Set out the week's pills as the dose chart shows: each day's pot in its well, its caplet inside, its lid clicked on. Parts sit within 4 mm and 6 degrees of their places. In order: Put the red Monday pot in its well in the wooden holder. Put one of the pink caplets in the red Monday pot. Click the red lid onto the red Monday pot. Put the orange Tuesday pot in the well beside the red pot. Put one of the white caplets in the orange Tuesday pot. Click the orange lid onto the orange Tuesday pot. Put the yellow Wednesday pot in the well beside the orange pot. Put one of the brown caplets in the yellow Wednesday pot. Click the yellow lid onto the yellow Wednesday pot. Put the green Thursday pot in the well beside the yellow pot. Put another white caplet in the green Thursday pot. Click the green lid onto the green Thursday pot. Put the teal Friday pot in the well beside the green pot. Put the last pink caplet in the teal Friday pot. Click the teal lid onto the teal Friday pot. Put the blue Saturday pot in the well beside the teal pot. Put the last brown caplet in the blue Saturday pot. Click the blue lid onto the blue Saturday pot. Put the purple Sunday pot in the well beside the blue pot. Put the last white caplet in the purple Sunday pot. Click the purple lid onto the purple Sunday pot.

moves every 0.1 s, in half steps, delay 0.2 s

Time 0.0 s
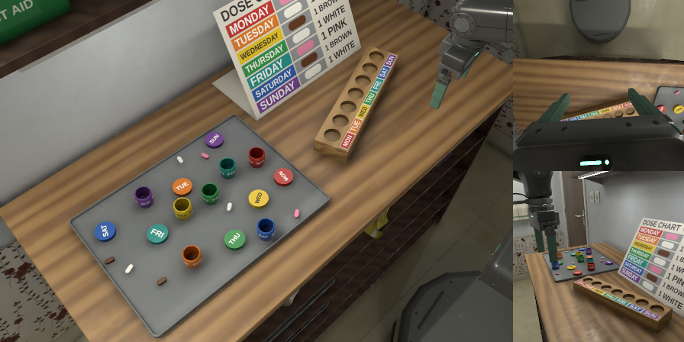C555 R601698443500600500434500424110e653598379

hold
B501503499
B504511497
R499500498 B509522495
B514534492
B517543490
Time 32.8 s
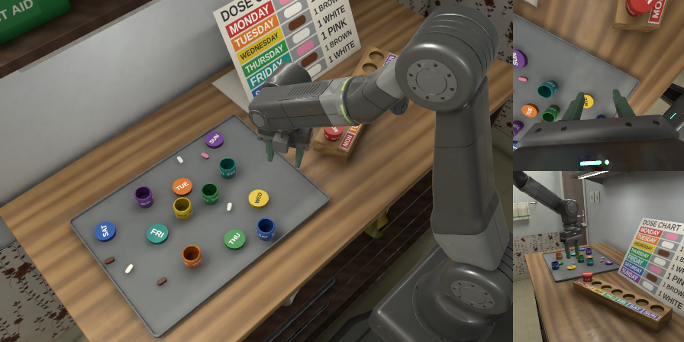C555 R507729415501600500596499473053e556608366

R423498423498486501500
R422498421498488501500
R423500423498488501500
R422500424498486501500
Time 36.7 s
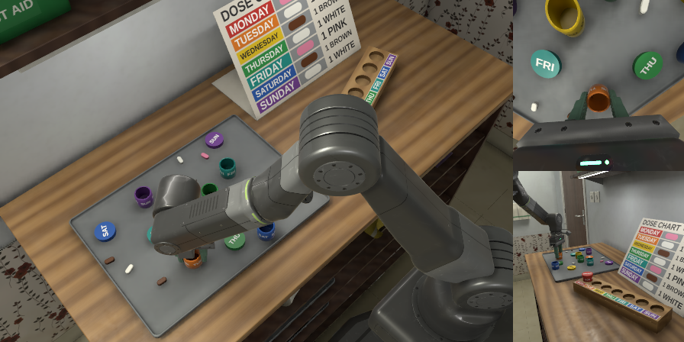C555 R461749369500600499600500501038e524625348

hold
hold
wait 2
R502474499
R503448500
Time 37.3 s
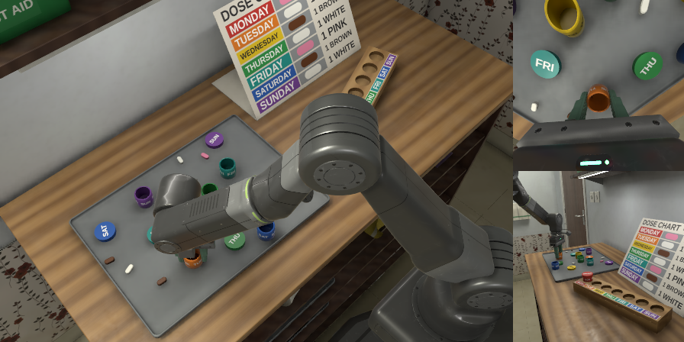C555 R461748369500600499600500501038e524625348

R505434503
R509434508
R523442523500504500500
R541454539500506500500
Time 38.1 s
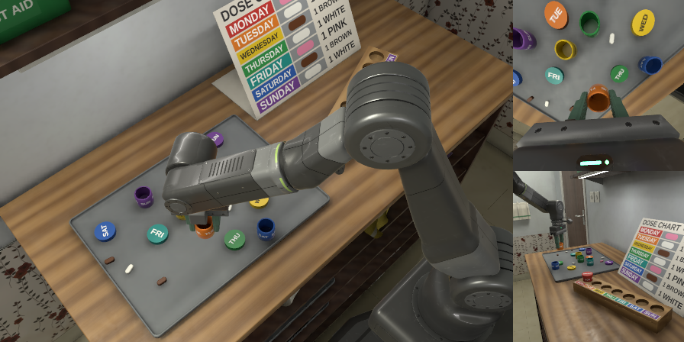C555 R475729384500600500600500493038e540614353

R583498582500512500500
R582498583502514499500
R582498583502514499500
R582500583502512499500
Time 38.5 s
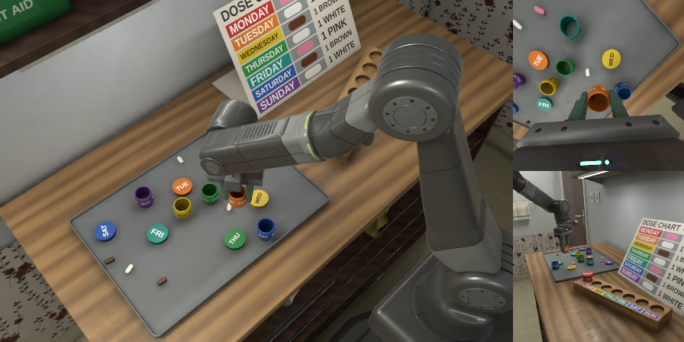C555 R492729402500600499599500483038e548610360

R582498583500512500500
R583498582500514500500
R583498582502514499500
R582500583502512499500
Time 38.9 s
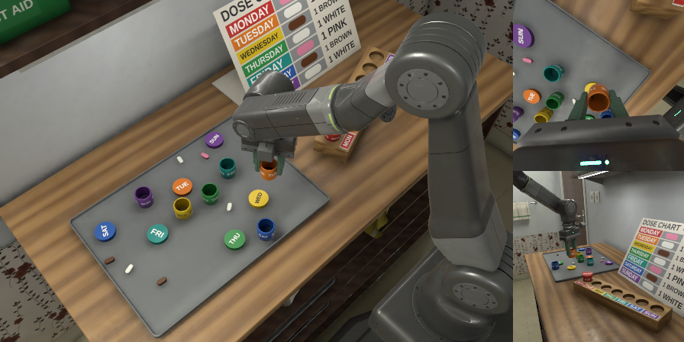C555 R507729418499600499597500475038e556609368

R582500583502512499500
R582498583502514499500
R580498582502514499500
R580500582502512499500
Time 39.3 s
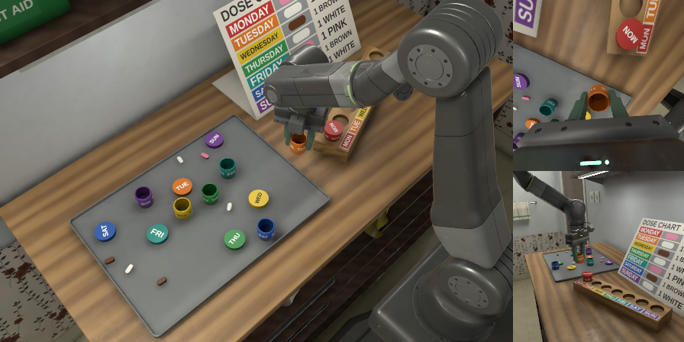C555 R525729436500600499594500466038e561609377

R579500580502512499500
R575502576500512500500
R565508566500510500500
R554514555502508499500
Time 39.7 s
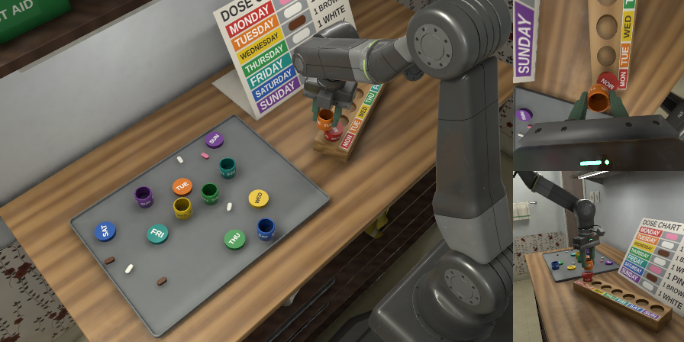C555 R543730455499600499590500456038e566612387

R536522535502506499500
R519528518
R507532505
R503528500
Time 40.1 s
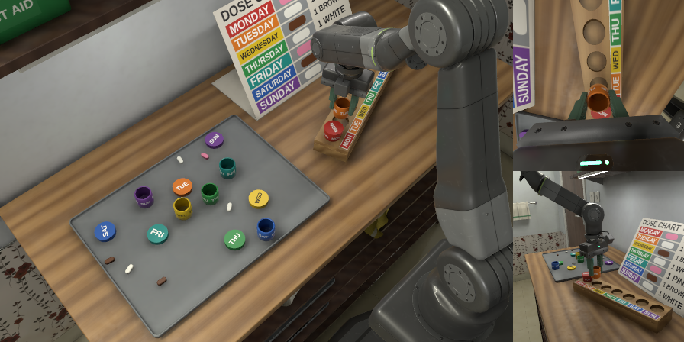C555 R550735462500600499589500453038e568615394

R500516497
hold
hold
hold
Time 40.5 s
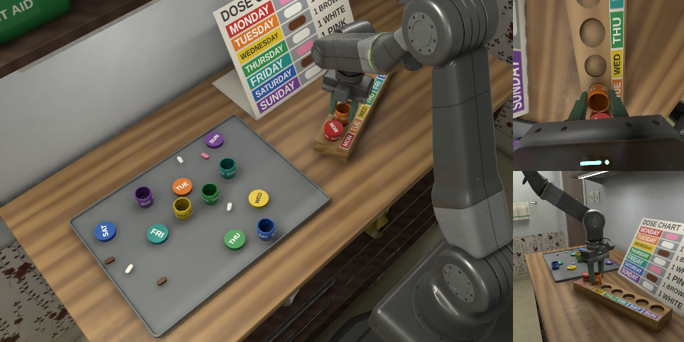C555 R550738462500600500589500454038e567617396

hold
hold
hold
R499500496
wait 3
R502506499500502500500
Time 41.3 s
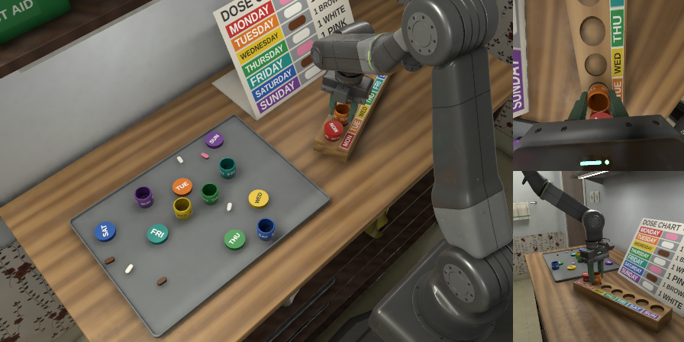C555 R550739462500600500589500454038e567617396

R502516499
R500520497
R500518497
R499510498
hold
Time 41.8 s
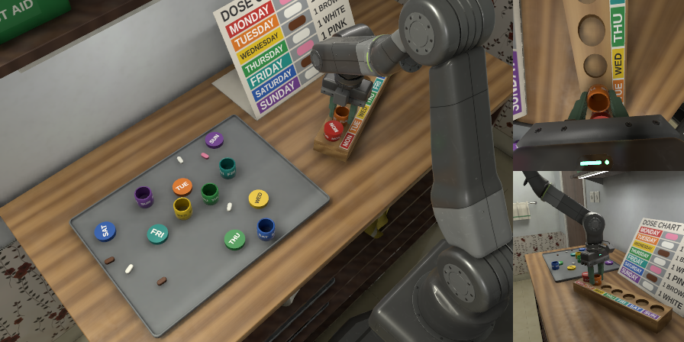C555 R550742462500600499588500453038e566618398

hold
R502500499501500502513
hold
hold
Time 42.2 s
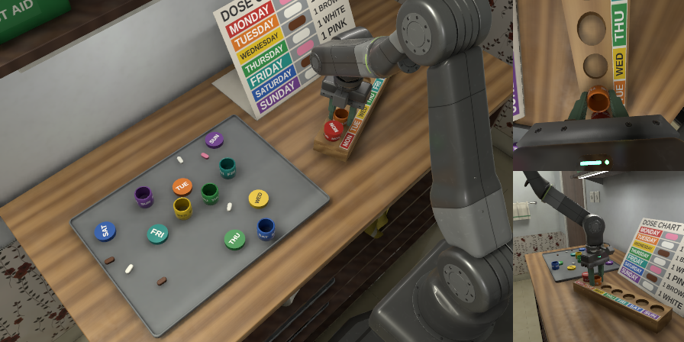C555 R549743462500600500588500453038e566618398

hold
R500498497
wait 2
R500476497
R500456497
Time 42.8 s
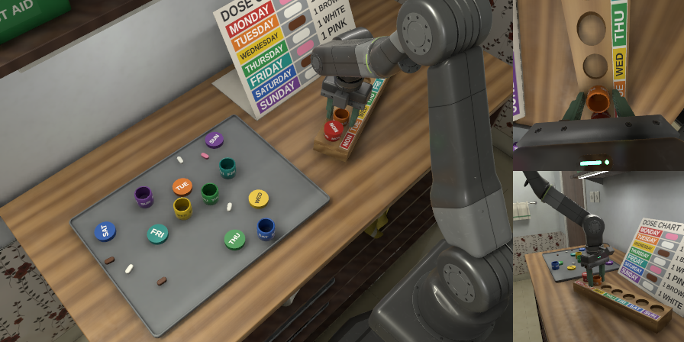C555 R549743462499600500588501453051e566618398

R496448495
R490456490
R470462475
R450470460
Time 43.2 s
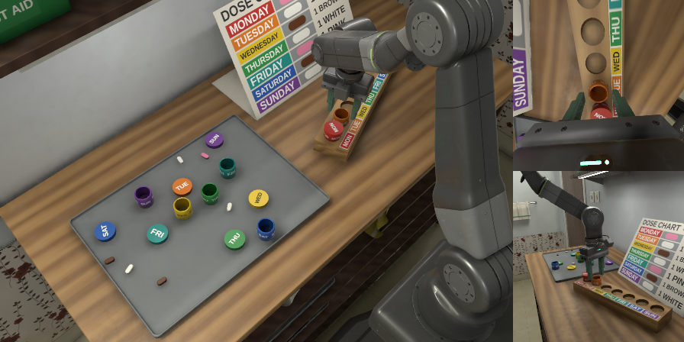C555 R549734461499600500588501453051e568615393

R432480444
R421488435500498500472
R416494429
R413498429
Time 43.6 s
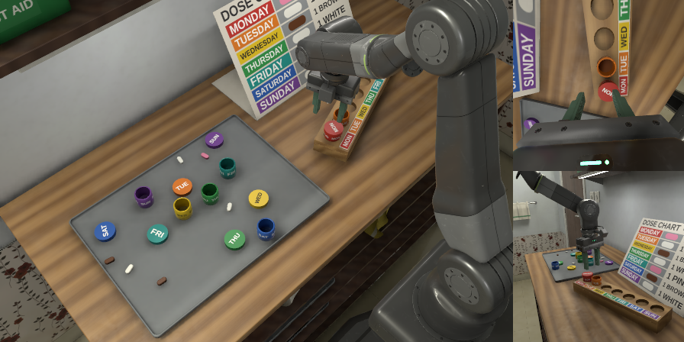C555 R535729450500600500588500453051e564612385

R413500429
R413500429
R414498430
R414498430
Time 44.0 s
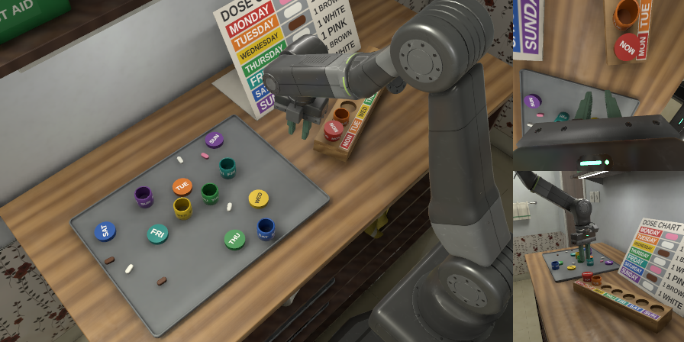C555 R514729434500600501588500453023e557611377

R414498430
R414498428
R413498429
R414500430
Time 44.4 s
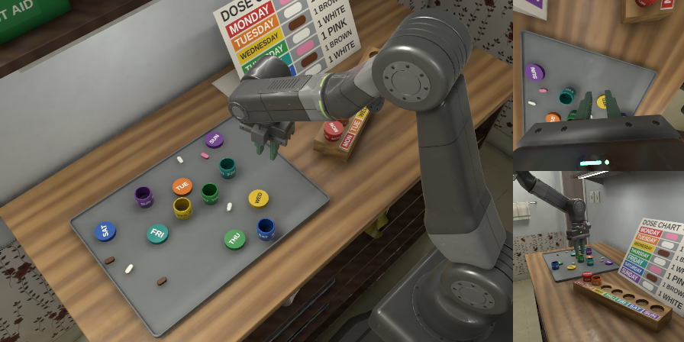C555 R497729421500600501588500453023e549612370

R414500430
R416498429
R414498430
R415498432498498501500
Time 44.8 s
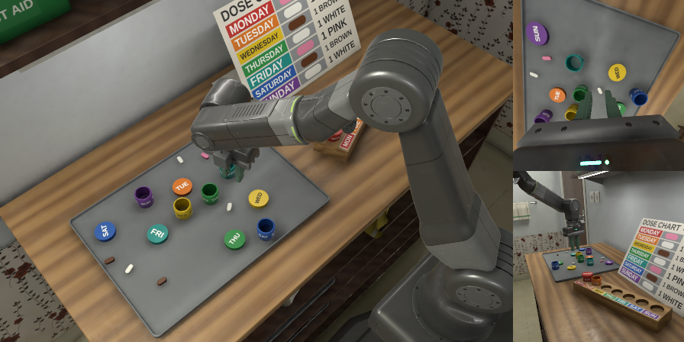C555 R478729405500600501588500453023e540615364

R415500432
R414498430
R414498430
R417498431
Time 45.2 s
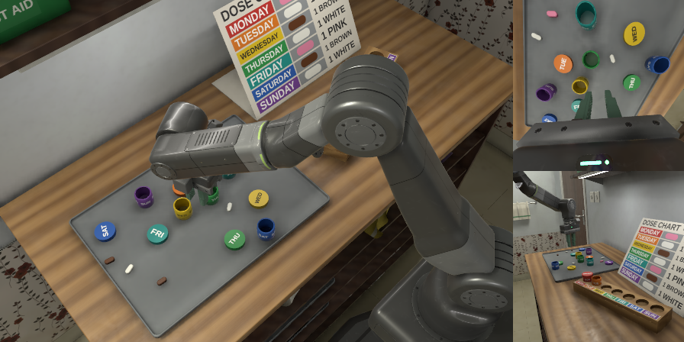C555 R459729391500600500589500454023e530621357

R418500432
R418502432
R421506435
R428512442
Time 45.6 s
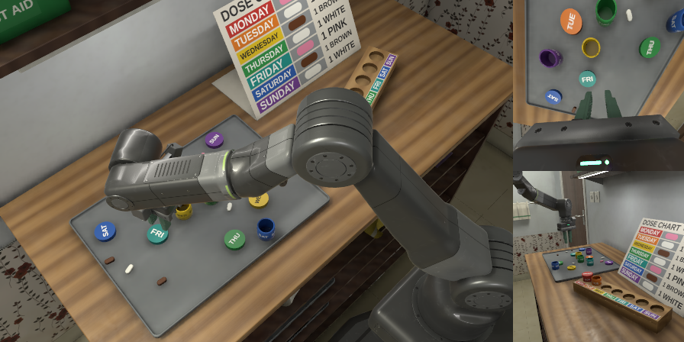C555 R441729376500600500589500454023e520629351

R441522452
R456530464
R474530477
R490526490
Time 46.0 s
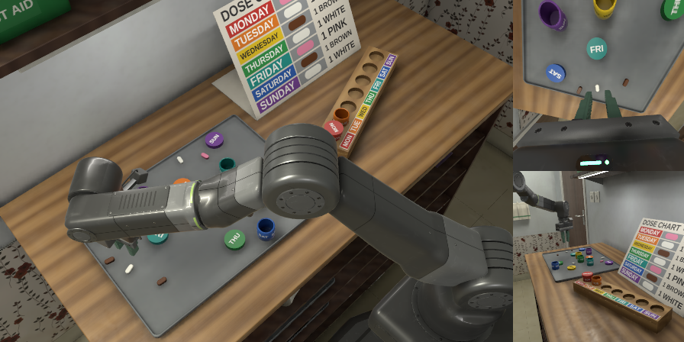C555 R427734365500600500589500454023e511639346

R499512498
R503504500
hold
hold
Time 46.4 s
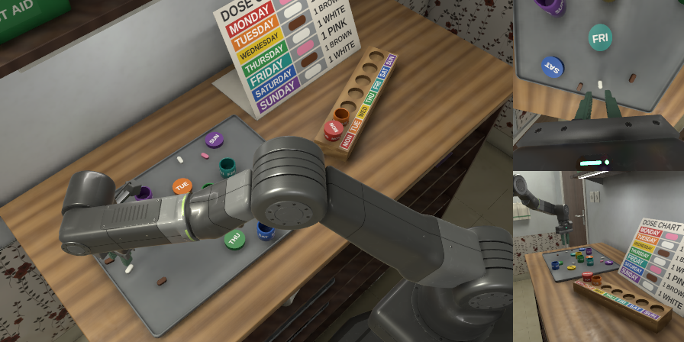C555 R426738364500600500589500454023e509642345

hold
hold
hold
R504496502
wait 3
R507520499500498500500
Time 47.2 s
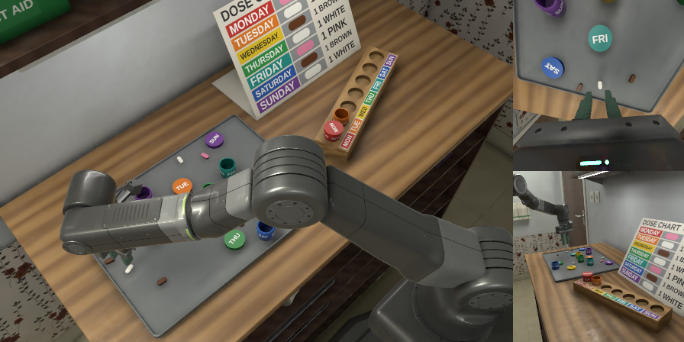C555 R426738364500600500589500454023e509642345

R510542500500496500500
R507552499
R504548499
R504540499
R503528500
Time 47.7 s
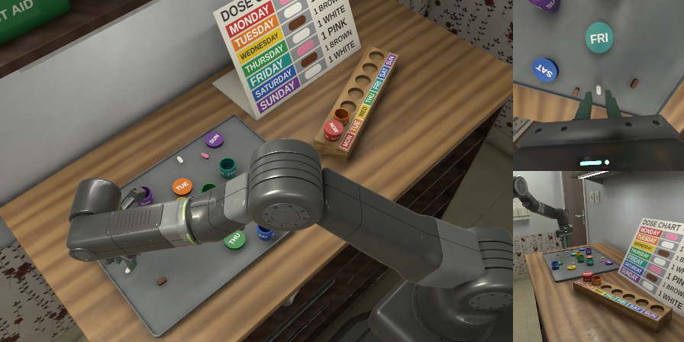C555 R427747364500600500590500456023e506645345

R503512500
hold
hold
R503498500500500500477
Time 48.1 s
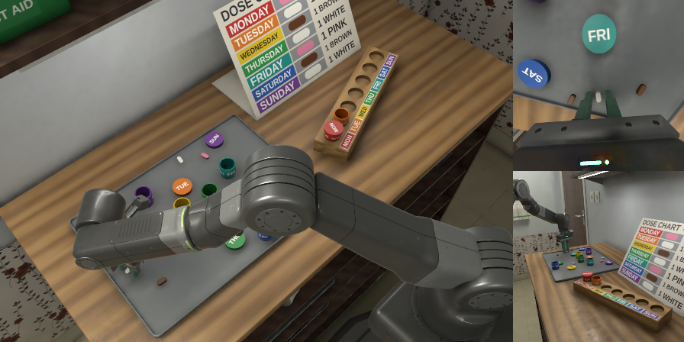C555 R427752364500600500590500456023e505647345

hold
hold
hold
hold
hold
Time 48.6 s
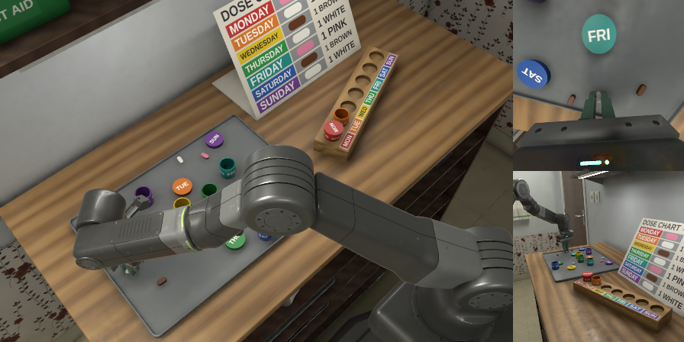C555 R427752364500600500590500456009e505647345

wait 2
R502472499
R503446500
R507426502
R511422507
R525428519
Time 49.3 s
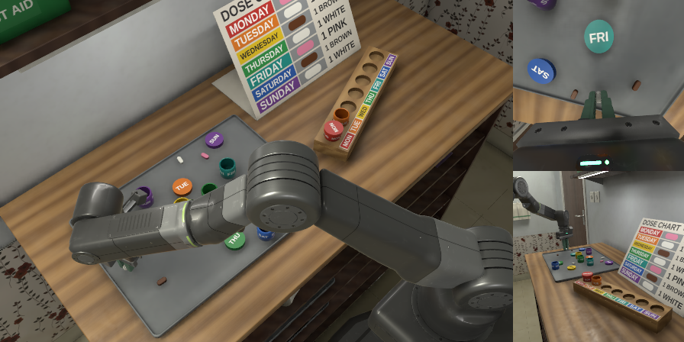C555 R428741365500600500590500456009e508642345

R543444532
R563460547
R578474560
R588486568
